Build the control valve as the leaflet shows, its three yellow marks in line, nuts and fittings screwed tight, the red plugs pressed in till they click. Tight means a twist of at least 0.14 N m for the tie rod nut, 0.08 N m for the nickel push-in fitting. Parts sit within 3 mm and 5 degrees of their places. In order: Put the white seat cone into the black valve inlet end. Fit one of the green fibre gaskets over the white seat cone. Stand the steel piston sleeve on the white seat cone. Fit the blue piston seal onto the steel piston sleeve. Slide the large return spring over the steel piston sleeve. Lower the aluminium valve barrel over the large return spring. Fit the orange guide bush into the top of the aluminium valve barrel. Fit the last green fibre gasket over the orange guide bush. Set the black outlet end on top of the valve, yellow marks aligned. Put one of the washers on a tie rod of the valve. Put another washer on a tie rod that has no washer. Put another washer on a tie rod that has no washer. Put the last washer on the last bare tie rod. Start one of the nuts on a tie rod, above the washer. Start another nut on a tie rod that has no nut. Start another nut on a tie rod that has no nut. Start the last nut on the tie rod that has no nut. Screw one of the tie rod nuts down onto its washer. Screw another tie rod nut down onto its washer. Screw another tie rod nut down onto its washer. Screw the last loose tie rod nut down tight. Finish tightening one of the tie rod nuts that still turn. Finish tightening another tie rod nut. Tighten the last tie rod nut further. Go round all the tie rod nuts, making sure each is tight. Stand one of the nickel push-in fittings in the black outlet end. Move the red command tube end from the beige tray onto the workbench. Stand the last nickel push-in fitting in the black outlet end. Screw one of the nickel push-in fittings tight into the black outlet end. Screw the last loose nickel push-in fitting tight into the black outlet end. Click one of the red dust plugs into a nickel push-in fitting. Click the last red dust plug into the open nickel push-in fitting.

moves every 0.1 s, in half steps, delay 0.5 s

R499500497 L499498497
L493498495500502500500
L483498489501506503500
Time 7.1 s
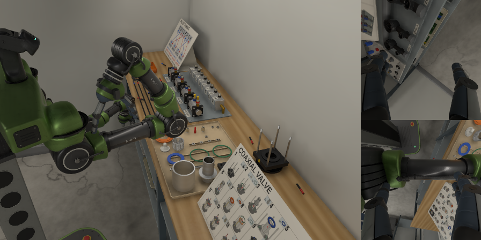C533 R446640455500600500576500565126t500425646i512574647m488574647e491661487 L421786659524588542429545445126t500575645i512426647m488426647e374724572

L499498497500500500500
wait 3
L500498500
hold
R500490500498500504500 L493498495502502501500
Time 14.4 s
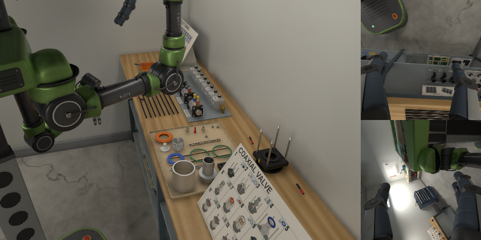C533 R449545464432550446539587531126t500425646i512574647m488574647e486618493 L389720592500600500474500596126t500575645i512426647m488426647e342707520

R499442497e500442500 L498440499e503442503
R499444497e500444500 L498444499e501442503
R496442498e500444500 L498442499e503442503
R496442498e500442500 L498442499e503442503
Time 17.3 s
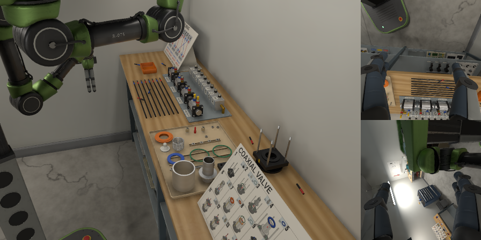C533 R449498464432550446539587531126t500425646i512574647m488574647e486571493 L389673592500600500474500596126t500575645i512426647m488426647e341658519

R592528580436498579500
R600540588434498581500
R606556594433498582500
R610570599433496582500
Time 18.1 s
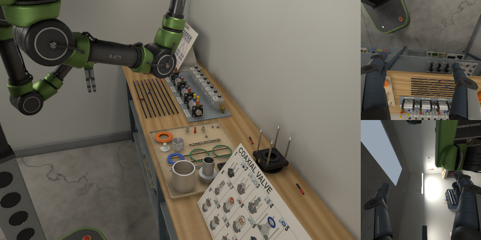C533 R463499476423492437494600495126t500425646i512574647m488574647e478604488 L389673592500600500474500596126t500575645i512426647m488426647e341658519

R608600604437502573500
R603606600437502571500
R597616595439502568500
R588626589440502566500
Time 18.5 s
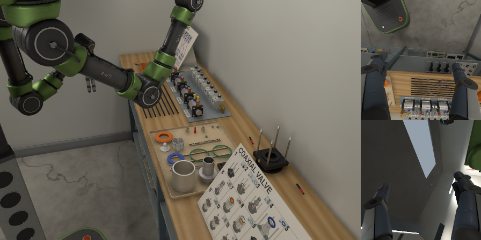C533 R483510494442434452449575458126t500425646i512574647m488574647e466628479 L389673592500600500474500596126t500575645i512426647m488426647e341658519

R577636585439506561500
R563642583436510553500
R546648582429518544500
R528652583421524534500
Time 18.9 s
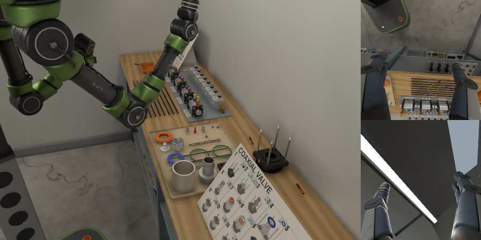C533 R501525511475405480427532440126t500425646i512574647m488574647e454641470 L389673592500600500474500596126t500575645i512426647m488426647e341658519

R511656583413528522500
R500658578406530512500
R490662570401528504500
R486664559397524498500
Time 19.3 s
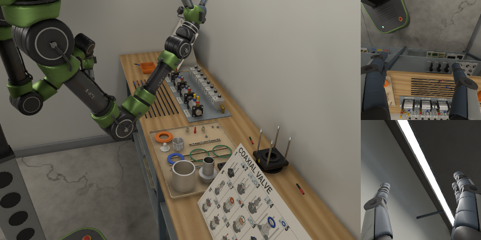C533 R515545526508401512422486438126t500425646i512574647m488574647e444648462 L389673592500600500474500596126t500575645i512426647m488426647e341658519

R482668542396520495500
R477670529395516493500
R474672511395512493500
R469672496396510493500
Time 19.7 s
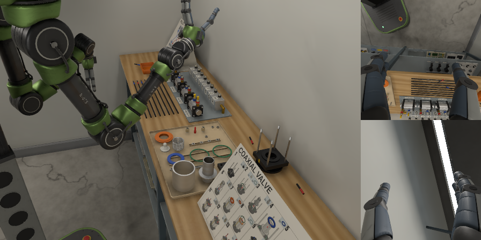C533 R519569540526417550420452463126t500425646i512574647m488574647e436652456 L389673592500600500474500596126t500575645i512426647m488426647e341658519

R466670477398506496500
R462668462399502497500
R458660445400498499500
R453656430403496503500
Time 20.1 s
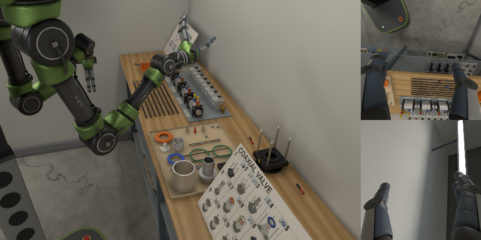C533 R518592549533449579417444498126t500425646i512574647m488574647e430655452 L389673592500600500474500596126t500575645i512426647m488426647e341658519

R449646415404494505500
R443640404407492509500
R438628394408490511500
R432616383411488515500
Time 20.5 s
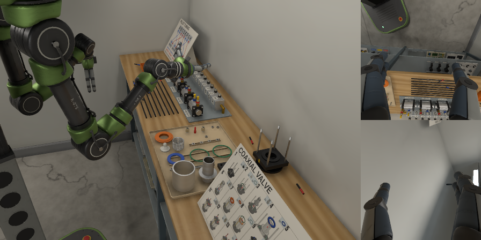C533 R513623548537502593416458534126t500425646i512574647m488574647e425656448 L389673592500600500474500596126t500575645i512426647m488426647e341658519

R427604374412488517500
R421592369415486523500
R417578363416486525500
R413564361419484529500
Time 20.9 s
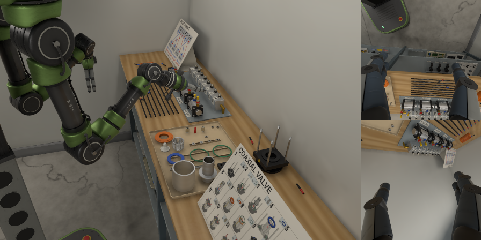C533 R505648537534548581415478549126t500425646i512574647m488574647e420657443 L389673592500600500474500596126t500575645i512426647m488426647e341658519

R414550368427486530500
R420536382436486529500
R435522407451490525500
R453512432464492518500
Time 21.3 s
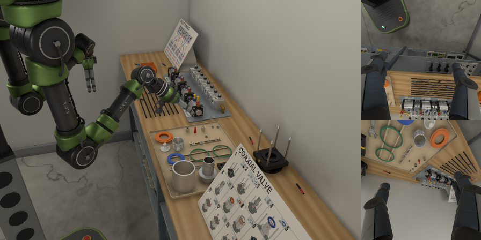C533 R495667517524582551413495549126t500425646i512574647m488574647e416658438 L389673592500600500474500596126t500575645i512426647m488426647e341658519

R471504460
R485502479489498506500
hold
hold
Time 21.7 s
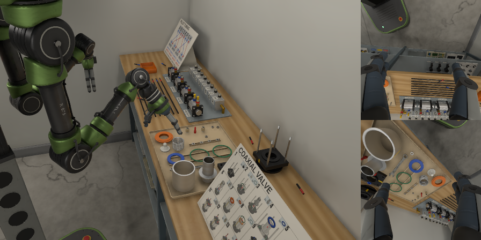C533 R481676496508598516410501543126t500425646i512574647m488574647e412658434 L389673592500600500474500596126t500575645i512426647m488426647e341658519

hold
hold
B502497502
B508490507
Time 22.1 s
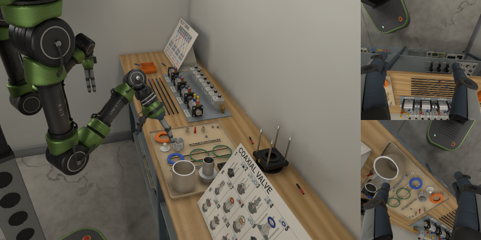C533 R475678487500600501408500540126t500425646i512574647m488574647e411658432 L389673592500600500474500596126t500575645i512426647m488426647e341658519

B517479515
B525468523
B532459529
B537453533
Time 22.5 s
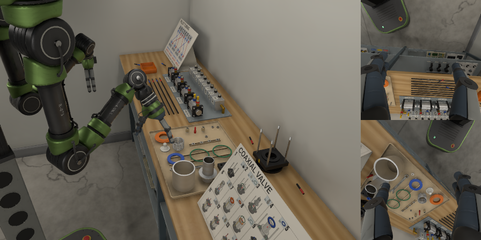C533 R475678487500600500408500540126t500425646i512574647m488574647e411658433 L389673592500600500474500596126t500575645i512426647m488426647e341658519

B540450535
B539451535
B537455533
B532461529
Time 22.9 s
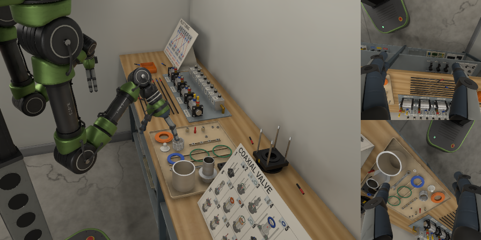C533 R482677490500600500407500537126t500425646i512574647m488574647e422658433 L391673591501600500470500595126t500575645i512426647m488426647e349658516

B525469522
B516479515
R491496499501500498500 B507490507
hold
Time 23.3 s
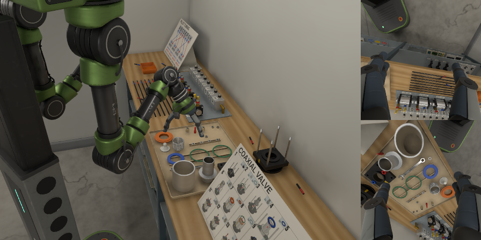C533 R507678497499600500404499527126t500425646i512574647m488574647e450658434 L407673588500600500461500592126t500575645i512426647m488426647e369658510

hold
hold
hold
hold
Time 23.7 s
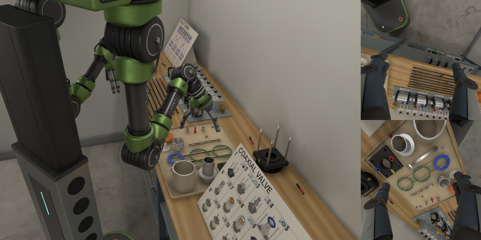C533 R521678504499600500402499521126t500425646i512574647m488574647e469658437 L415673588500600500454500589126t500575645i512426647m488426647e383658507

hold
R501500496
hold
hold
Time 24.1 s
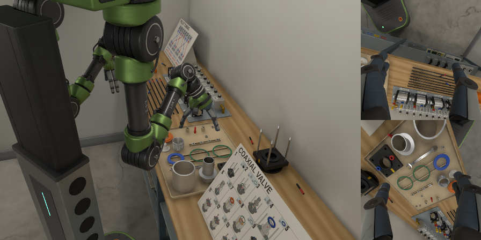C533 R520678504500600500402500520126t500425646i512574647m488574647e469658437 L413673588500600500454500589126t500575645i512426647m488426647e383658507

hold
hold
hold
hold
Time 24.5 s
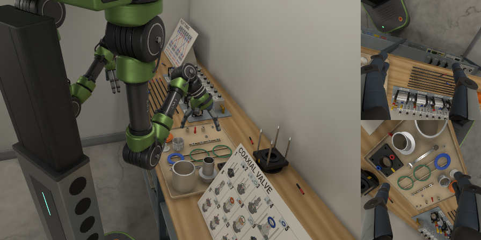C533 R521678504500600500402500520126t500425646i512574647m488574647e469658437 L415673588500600500454500589126t500575645i512426647m488426647e383658507

E499501
E485513
E463532
E443548
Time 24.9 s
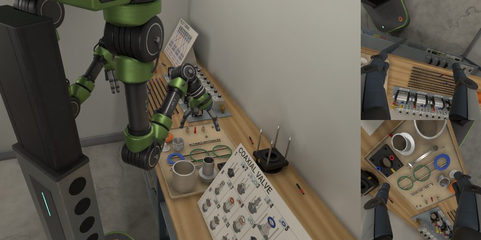C533 R520678504500600500402500520126t500425646i512574647m488574647e469658437 L414673588500600500454500589126t500575645i512426647m488426647e383658507

E442549
E460534
hold
hold
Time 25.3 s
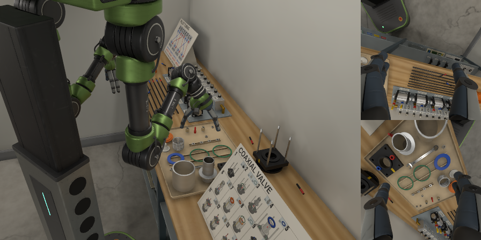C533 R521678504500600500402500520126t500425646i512574647m488574647e469658437 L415673588500600500454500589126t500575645i512426647m488426647e383658507

hold
hold
hold
hold
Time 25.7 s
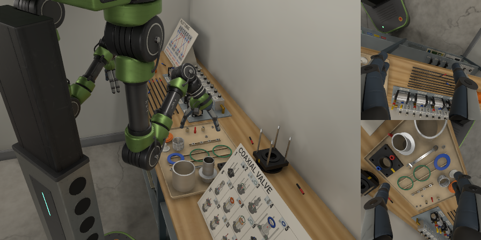C533 R521678504500600500402500520126t500425646i512574647m488574647e469658437 L414673588500600500454500589126t500575645i512426647m488426647e383658507

R487508506500490500500t500506500i500494500m500494500
R473518516500476500500t500512500i500488500m500488500
R448538532500452500500t500512500i500489500m500489500
R427554548500430500500t500511499i500490499m500490499
R409568560502412501500t500511500i500489500m500489500
R398576567502402501500t500511500i500489500m500489500
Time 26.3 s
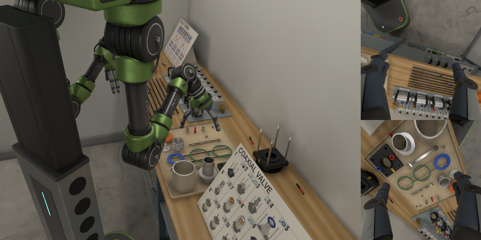C533 R521678504500600500402500520126t500425646i512574647m488574647e469658437 L414673588500600500454500589126t500575645i512426647m488426647e383658507

R393582571502396501500t500512500i500488500m500488500
R391582571502396501500t500511500i500489500m500489500
R393582569501398503500t500511500i500489500m500489500
R398576567503402503500t500512500i500488500m500488500
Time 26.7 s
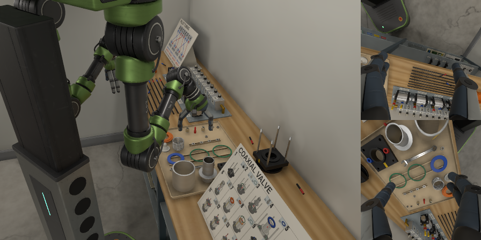C533 R516681507500600500400500506108t500437646i512562647m488562647e468658433 L415673588500600500454500589126t500575645i512426647m488426647e383658507

R416562554503420503500t500512500i500488500m500488500
R436546540504440501500t500512500i500488500m500488500
R461528524504462501500t500512500i500488500m500488500
Rt500511500i500488500m500488500
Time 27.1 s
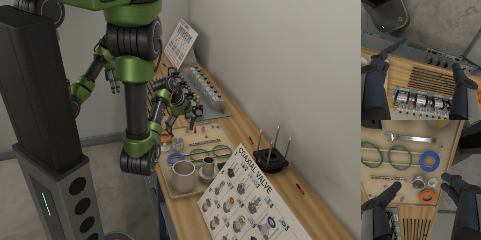C533 R501693517501600499410500456082t500450646i512549647m488549647e468657428 L414673588500600500454500589126t500575645i512426647m488426647e383658507

Rt500508498i500494499m500494499
Rt500503500i500497500m500497500
Rt500506498i500495499m500495499
Rt500514496i500488497m500488497
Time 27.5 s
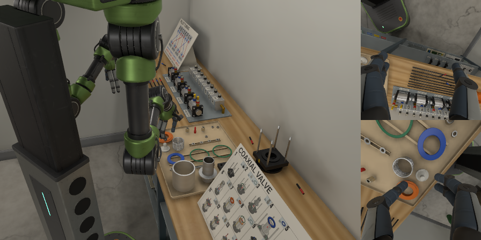C533 R486705528500600499444499417051t500466646i512534647m488534647e470657428 L414673588500600500454500589126t500575645i512426647m488426647e383658507

Rt500503499i500497499m500497499
Rt500496502i500502501m500502501
hold
hold
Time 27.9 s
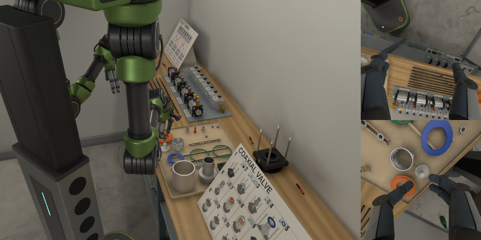C533 R483707530500600500452500412031t500476645i512524646m488524646e470657428 L414673588500600500454500589126t500575645i512426647m488426647e383658507

R497508497
R496522499
R494542498
R496558499
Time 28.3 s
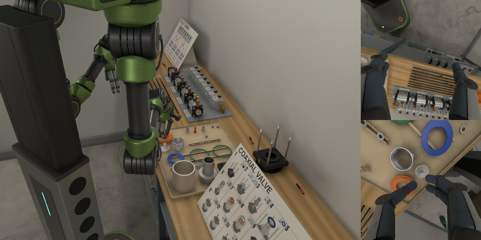C533 R483707530500600500452500412020t500482644i512519645m488519645e470657428 L414673588500600500454500589126t500575645i512426647m488426647e383658507

R496562499
R496558499
R498542499
R499528497
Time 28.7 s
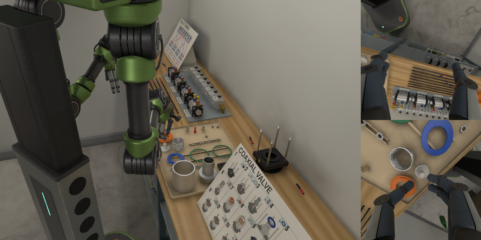C533 R483708530500600500452500412027t500477646i512522647m488522647e470657428 L414673588500600500454500589126t500575645i512426647m488426647e383658507

hold
R499506497500502500500
hold
hold
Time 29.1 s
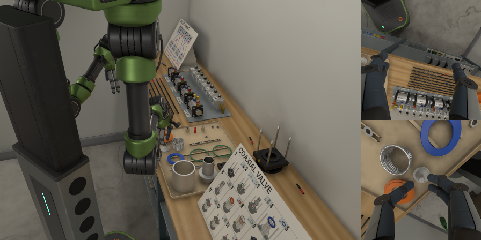C533 R483717530500600500452500412027t500477646i512522647m488522647e470657428 L414673588500600500454500589126t500575645i512426647m488426647e383658507

hold
hold
hold
Rt500506500i500495500m500495500
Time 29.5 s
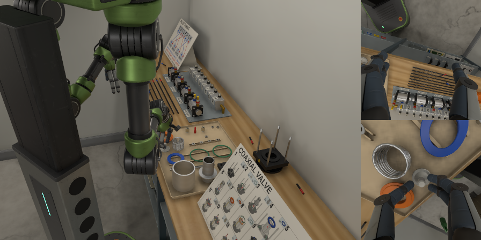C533 R483721530500600500452500412027t500477646i512522647m488522647e470657428 L414673588500600500454500589126t500575645i512426647m488426647e383658507

hold
Rt500506500i500495500m500495500
Rt500506500i500495500m500495500
Rt500506500i500495500m500495500
Rt500506500i500495500m500495500
Rt500506500i500495500m500495500
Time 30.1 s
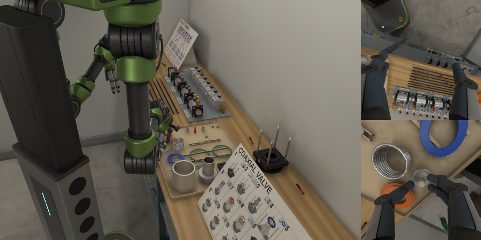C533 R483721530500600500451500413023t500480646i512520647m488520647e470657428 L414673588500600500454500589126t500575645i512426647m488426647e383658507

Rt500500499i500499500m500495500
Rm500495500
Rm500494500
Rt500507498i500495498m500498499
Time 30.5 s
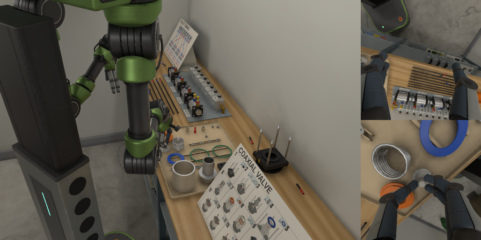C533 R483721530500600500451500413011t500487646i512514647m488514647e470657428 L414673588500600500454500589126t500575645i512426647m488426647e383658507

Rt500512497i500492498m500497498
Ri500492497
Rt500509497m500496498
R501490498i500490496
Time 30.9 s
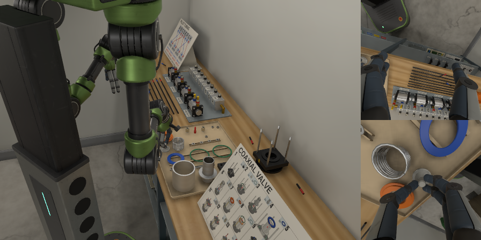C533 R483721530500600500451500413008t500487646i512514647m488509647e470657428 L414673588500600500454500589126t500575645i512426647m488426647e383658507

R501472498m500496498
R506436500i500489496
R513396500500502500500
R519360501500504500500t500508496
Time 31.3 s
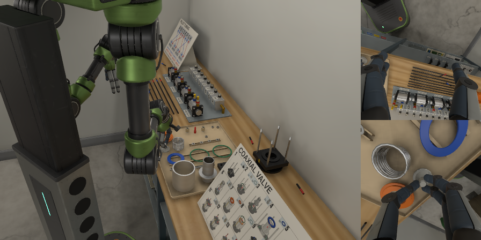C533 R483721530500600500451500413004t500490646i512514648m488508646e470657428 L414673588500600500454500589126t500575645i512426647m488426647e383658507

R523336502t500509496
R527324502498506499500t500510495i500488495m500496498
R529320502498506499500i500487495m500495498
R529318502498506499500
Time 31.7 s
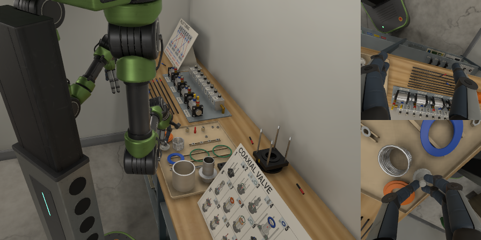C533 R483716530500600500451500413004t500490646i512514647m488508646e470657428 L414673588500600500454500589126t500575645i512426647m488426647e383658507

R529318502500506500500
R533322502500506500500
R539330499498508499500
R562354495498512499500
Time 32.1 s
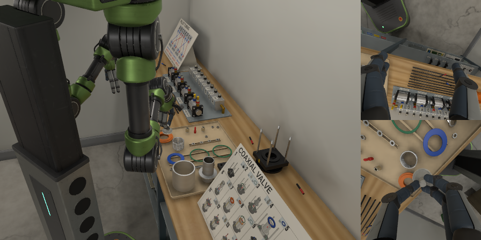C533 R487691530500600500449500414003t500491645i512514647m488507646e470658431 L414673588500600500454500589126t500575645i512426647m488426647e383658507

R591390491498518499500
R625430484498526499500
R652464481500532500500
R668484477500536500500
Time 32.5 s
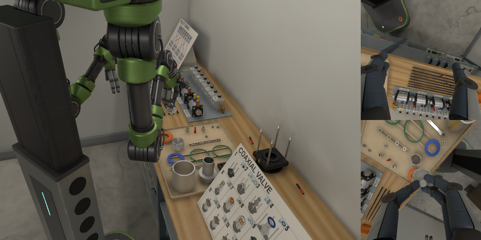C533 R492664531500600501446500416003t500491645i512514647m488507646e471658444 L414673588500600500454500589126t500575645i512426647m488426647e383658507

R677494476500536500500
R681496473501536498500
R679498470499538497500
R678498463499538497500
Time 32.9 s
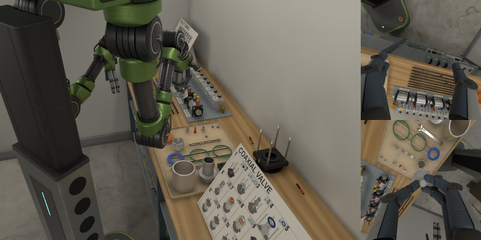C533 R503648531500600500440500420003t500491645i512514647m488507646e476656460 L414673588500600500454500589126t500575645i512426647m488426647e383658507

R676498456499538497500
R677498448501538498500t500509496i500486494m500497498
R676498446501538498500
R673502442501538498500
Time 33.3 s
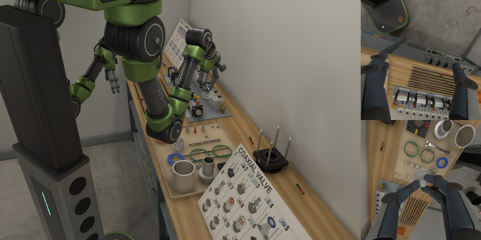C533 R533646527499600500424499435003t500491645i512514647m488507646e486653465 L415673588500600500454500589126t500575645i512426647m488426647e383658507

R668508443501536498500
R654528446499534497500
R632560449499530497500
R607596454499524497500
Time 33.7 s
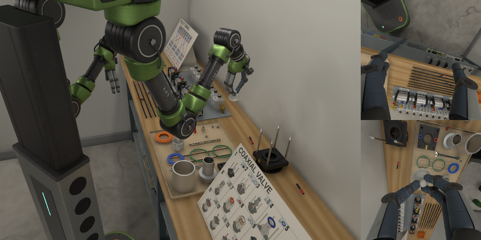C533 R556646522499600500414499449003t500491645i512514647m488507646e498649468 L414673588500600500454500589126t500575645i512426647m488426647e383658507

R584628458501520498500
R562646465501514496500
R543652471501510496500
R526650482
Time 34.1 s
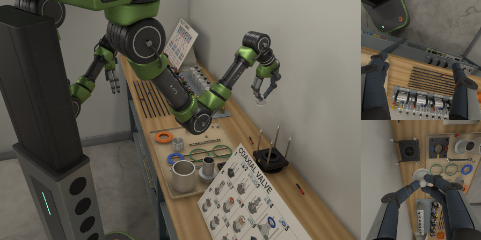C533 R585648512498600500405498469003t500491645i512514647m488507645e511644468 L415673588500600500454500589126t500575645i512426647m488426647e383658507

R512644490501504498500
R503640497
R498634499
R496622500
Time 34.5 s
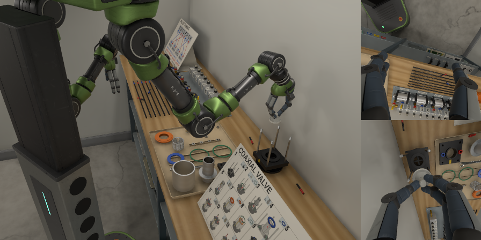C533 R599667506498600500402498479003t500491645i512514647m488507645e514644464 L415673588500600500454500589126t500575645i512426647m488426647e383658507

R494602500
R496578499
R496552499t500509497i500485494m500497500
R496530499
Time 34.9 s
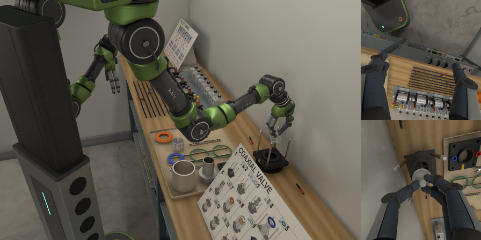C533 R602689504499600500402499481003t500491645i512514647m488507645e511646461 L415673588500600500454500589126t500575645i512426647m488426647e383658507

hold
hold
hold
R498498499
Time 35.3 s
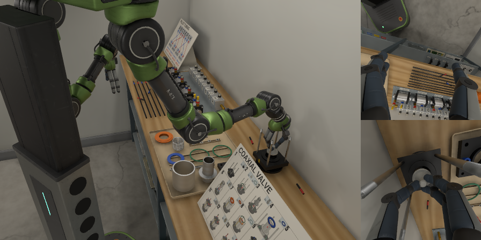C533 R602705504499600500402499481003t500491645i512514647m488507645e509647460 L415673588500600500454500589126t500575645i512426647m488426647e383658507

hold
hold
hold
hold
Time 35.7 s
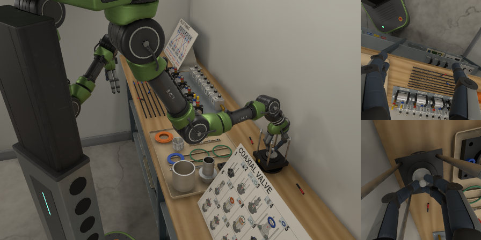C533 R602707504499600500402499481003t500490645i512514647m488507646e509648460 L415673588500600500454500589126t500575645i512426647m488426647e383658507

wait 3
R497496501
hold
hold
R498498499499500502500
R497500501
R497500501499500504500
R499500502499500504500
hold
hold
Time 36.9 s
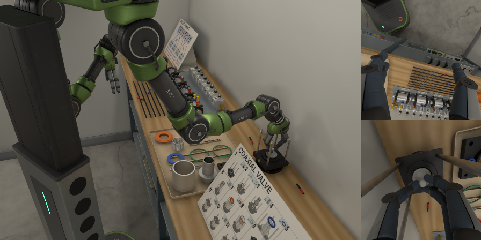C533 R602707505499600500402499481003t500490645i512514647m488507646e509648460 L415673588500600500454500589126t500575645i512426647m488426647e383658507

R498498499
hold
hold
hold
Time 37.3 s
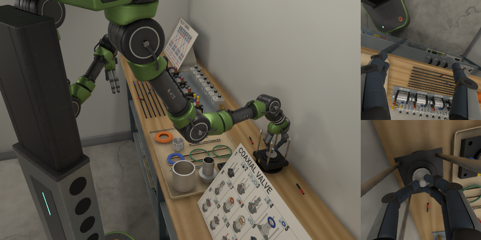C533 R602708505498600499402497481003t500490645i512514647m488507646e509647461 L415673588500600500454500589126t500575645i512426647m488426647e383658507

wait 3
R498498499501500503500
R498500499499500504500
R498502499
R498506499499500504500
R496510500
R496514499
R498518499
